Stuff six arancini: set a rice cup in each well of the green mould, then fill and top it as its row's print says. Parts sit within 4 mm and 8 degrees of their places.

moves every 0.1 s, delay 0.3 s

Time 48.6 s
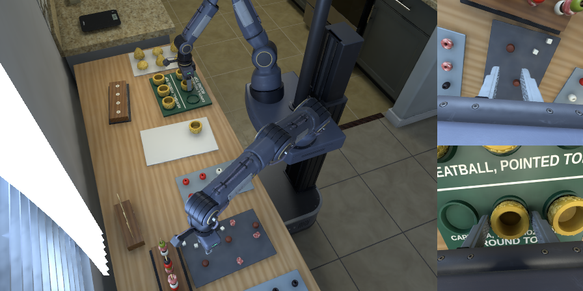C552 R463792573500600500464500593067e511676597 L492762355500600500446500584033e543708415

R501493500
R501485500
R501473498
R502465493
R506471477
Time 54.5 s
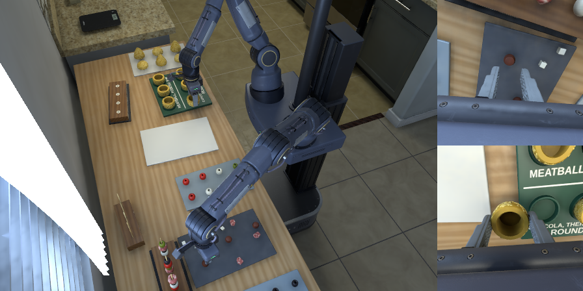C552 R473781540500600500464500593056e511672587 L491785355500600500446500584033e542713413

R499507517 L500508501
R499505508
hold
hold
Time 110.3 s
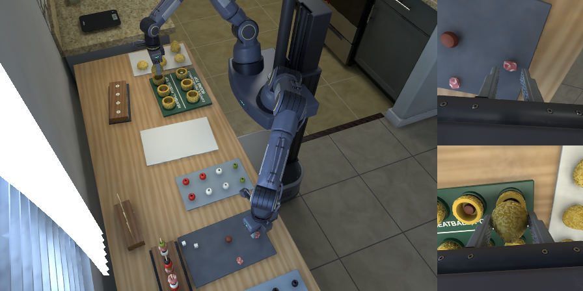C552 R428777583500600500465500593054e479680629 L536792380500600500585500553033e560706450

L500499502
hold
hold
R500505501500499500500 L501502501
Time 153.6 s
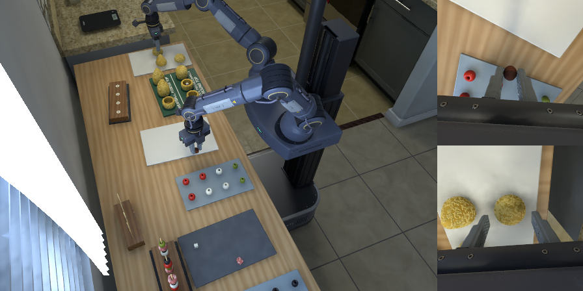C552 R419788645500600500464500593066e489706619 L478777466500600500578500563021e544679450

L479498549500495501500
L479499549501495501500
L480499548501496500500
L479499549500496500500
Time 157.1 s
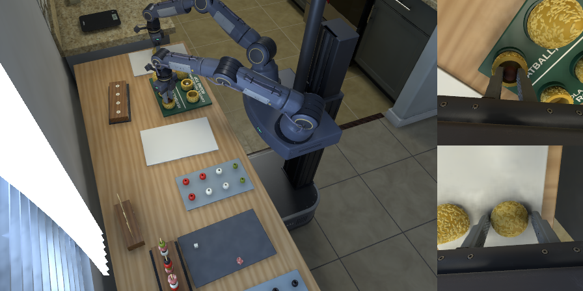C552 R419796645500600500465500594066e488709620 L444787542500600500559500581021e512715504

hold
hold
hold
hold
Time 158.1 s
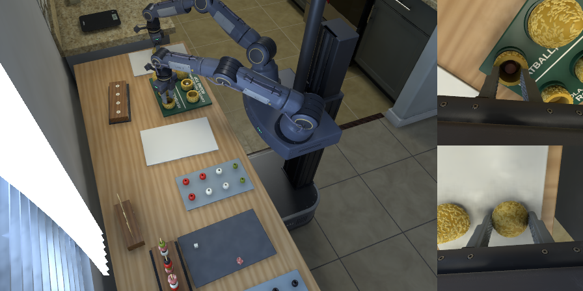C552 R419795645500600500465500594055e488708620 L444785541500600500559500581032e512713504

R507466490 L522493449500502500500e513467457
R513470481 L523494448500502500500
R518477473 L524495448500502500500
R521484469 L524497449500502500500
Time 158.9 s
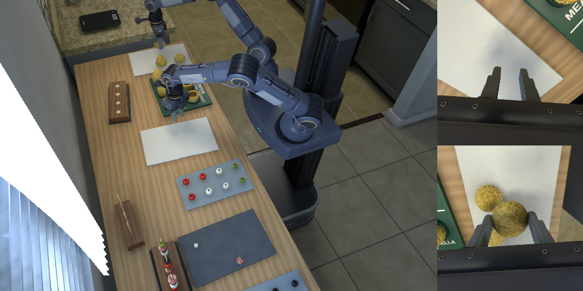C552 R428776631499600500465500594055e499689614 L460780501499600500563500578028e525687472

R523495465 L523498448
R523496466 L523498448500502500500
R522496466 L522498448
R522497465 L522499448499502500500
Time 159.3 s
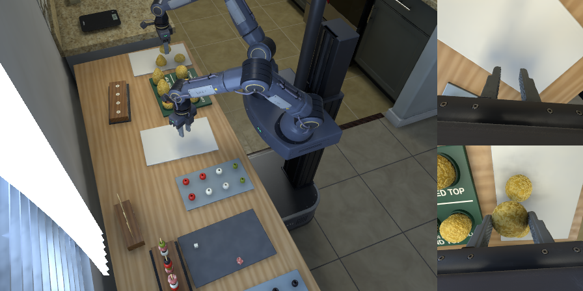C552 R437774616499600500465500594055e507680609 L469779480500600500565500576028e535682458

R523498465e513491495 L523499448
R523499465 L523499448500502500500
R522499466 L522500449
R522500464 L523500447500502499500
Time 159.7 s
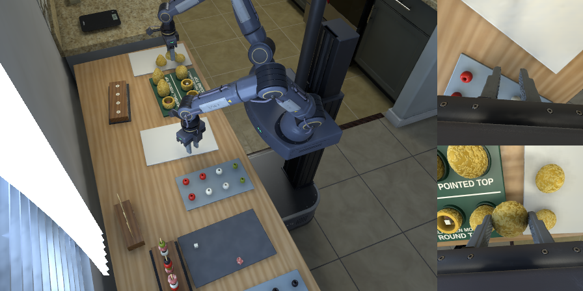C552 R446773602499600500465500594055e514674606 L479779457499600500567501574028e545679448

R523501465 L523500448
R522502467 L522500449500502500500
R521503468 L522501448
R518504472 L523502448499502500500
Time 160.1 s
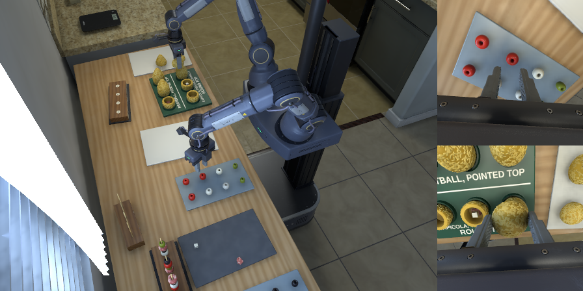C552 R455774587499600500465500594055e518671603 L488779436500600500569500573028e554678440

R515505478 L522502448499502500500
R510505486 L522502448
R506504492500499500500 L522502449500501500500
R503502497 L522503450500502500500
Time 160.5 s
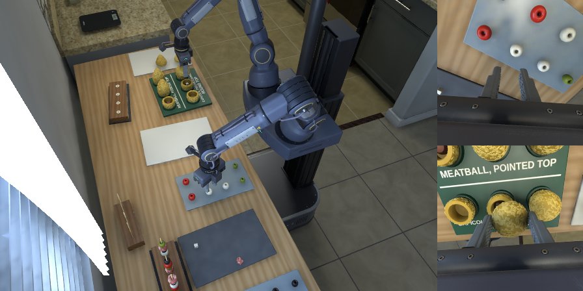C552 R462776575500600500465500594055e519670601 L497780413500600500571500571028e560680434

R502500499 L522504449500502500500
L522505449500502500500
L522505450499502500500
L523507448
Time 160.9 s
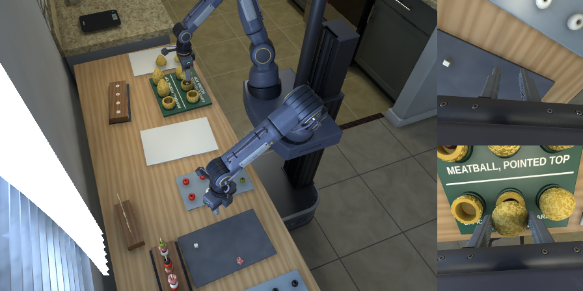C552 R463777573500600500464500593055e519670601 L506782391500600501573500569028e564684427

L522509450499501500500
L519511456500502500500
L517513461
L512514473
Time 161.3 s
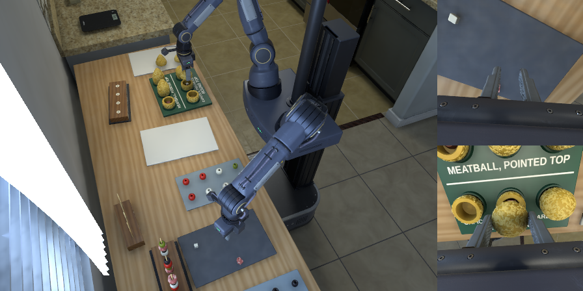C552 R463777573500600500464500593055e519670601 L515785370500600500574500567028e566692419

L506512486499501501500
L502507496
hold
L501499501
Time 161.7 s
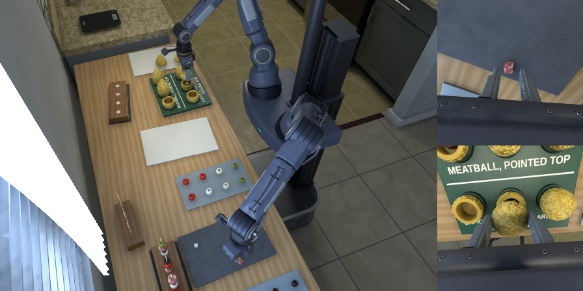C552 R463777573500600500464500593055e519670601 L520791358500600501575500566028e566700413

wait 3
R500500502
L500499502
R500500502
hold
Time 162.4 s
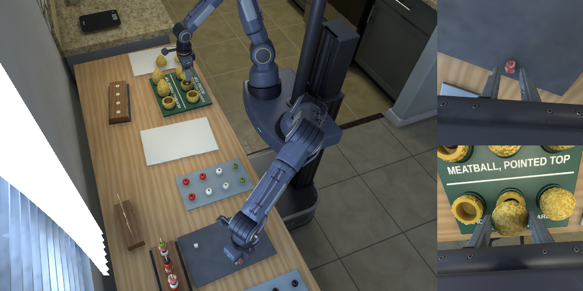C552 R463777573500600500464500593055e519670601 L520791357499600500576500565028e566700413

hold
hold
R501506501 L501502501500501500500
R501513501 L501506500500503499500
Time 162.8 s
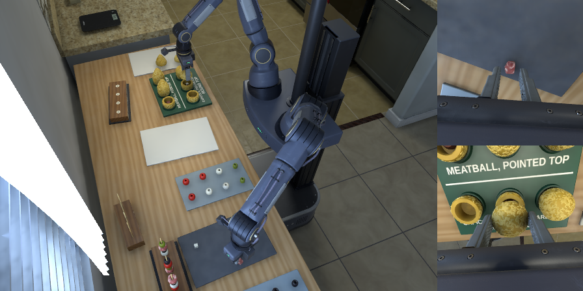C552 R463777573500600500464500593055e519670601 L520791358499600500576500565028e566700413

R501518501 L501510500
R501519501 L501511500500501500500
R501516501 L501510500
R501510501 L501507501
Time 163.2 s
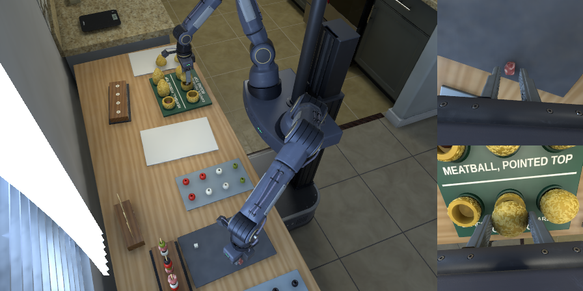C552 R463782573500600500464500593055e516671601 L520794357500600500577500563028e565701412

R501505501
L501500501
hold
R500499501500500500511 L500499501500500500488
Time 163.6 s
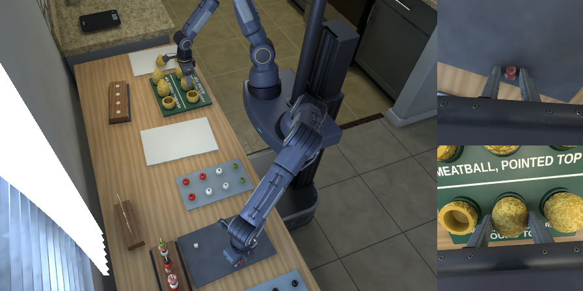C552 R463787573500600500464500593055e512673600 L520797357500600500577500563028e565703411

hold
L501499501
hold
hold
hold
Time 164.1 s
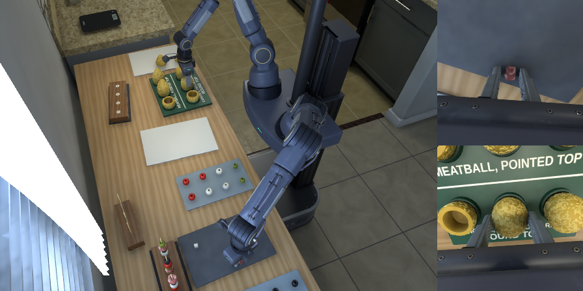C552 R463787573500600500464500593055e512673600 L520797357500600500577500563023e565703411

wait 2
R501496501 L500492501
R501492501 L500484504
R501486501 L497476515500501500500
R501480501 L493473529500502500500
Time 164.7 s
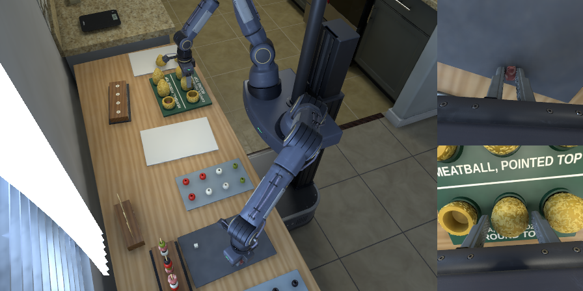C552 R463786573500600500464500593066e513673600 L520797357500600500577500563017e565703411

R500473502 L490474542500503500500
R497471505 L489480549500503500500
R489477515 L487484554500503500500
R482489525 L487487554500503500500
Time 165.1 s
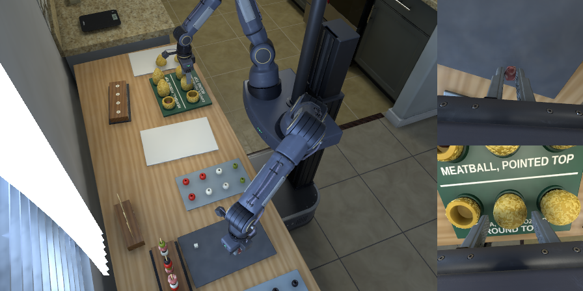C552 R463779574500600500464500593066e518670601 L517787368500600500579500561017e567693418

R478497531 L486489556500503500500
R478500531 L487491555500503500500
R477501532 L487492556501503500500
R478502531 L487493556501503500500
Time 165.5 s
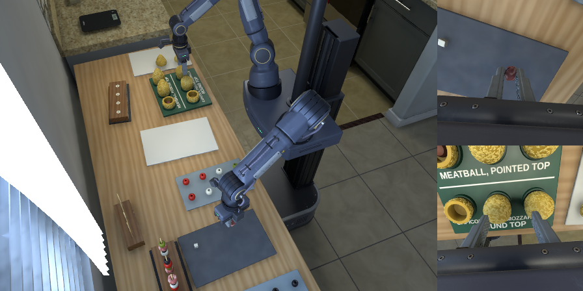C552 R457772582500600500464500593066e519670602 L512781390500600499582500558017e568682427

R478503531 L487494556501503500500
R478504531500500500500e483513510 L487495556500503500500
R478505531 L487495556500503500500
R478505531 L487496556500503500500
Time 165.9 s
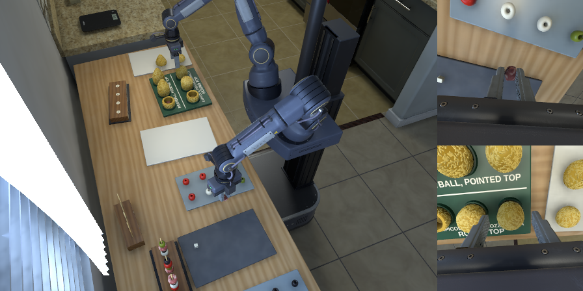C552 R447773595500600500464500593066e513674604 L506778414500600500584500554017e568676434

R478505530 L487496556501503500500
R478506529 L487497555501503500500
R479507529 L487498554501503500500
R481507527 L487498555500503500500
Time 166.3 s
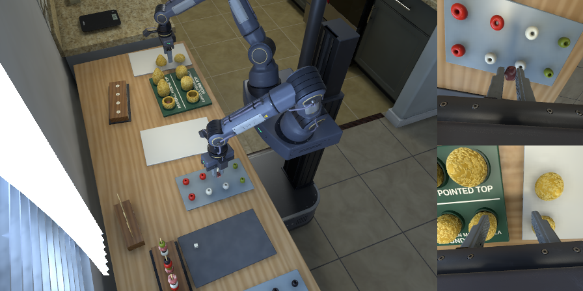C552 R437776608500600500464500593066e506680608 L500777438500600500586500551017e565674440

R484507523 L487498556500503500500
R487507518 L488498556500503500500
R492506512 L487499555501503500500e477505514
R496505506 L487499554501503501500e476506515
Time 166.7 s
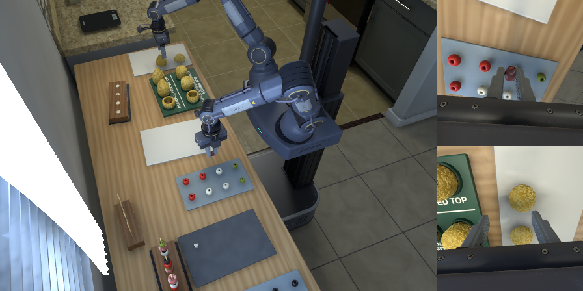C552 R429779619500600500464500593066e499687611 L494776461500600499588500547017e557673446

L487499555501503501500
L488499554500503500500
L487500556500503500500
L487500554500503500500
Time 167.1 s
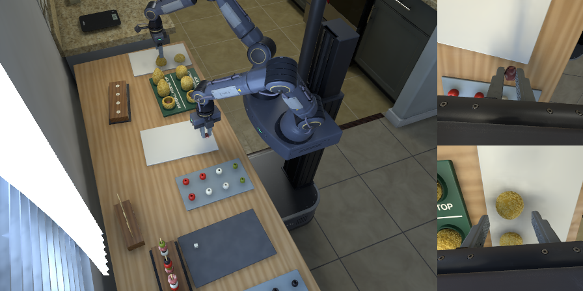C552 R426782623500600500464500593066e497691612 L488776484500600500590500543017e547675454

L487500554501503500500
L487501555501503501500
L488502553500503501500
L488501554500503500500
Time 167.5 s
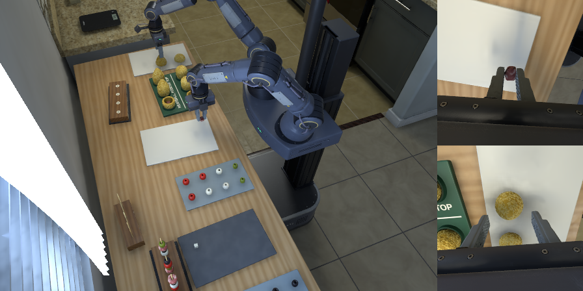C552 R426781623500600500464500593066e497690612 L482776508501600500592500539017e536679466

L487502556501503500500
L487503555501503501500
L489504549500503501500
L490504545500503500500
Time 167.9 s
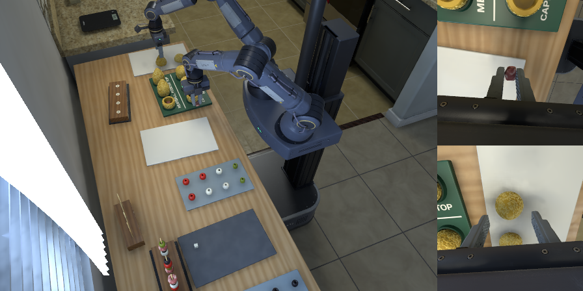C552 R426781623500600500464500593066e497690612 L476777532501600500594499535017e527685482

L493504533
L496504521
L499502509
hold
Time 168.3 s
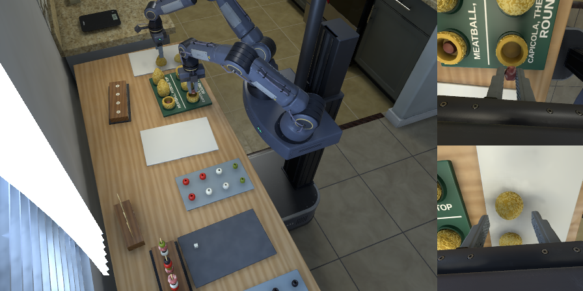C552 R426781623500600500464500593066e497690612 L472779550501600499595499531017e521694496

hold
hold
hold
hold
R502498498 L502500498
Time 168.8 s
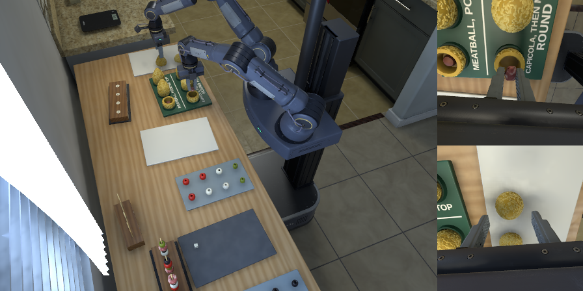C552 R426781623500600500464500593066e497690612 L471780553500600500595500531017e521695498

L502500497
hold
L501499499
hold
R501500500
R501504500 L501502500
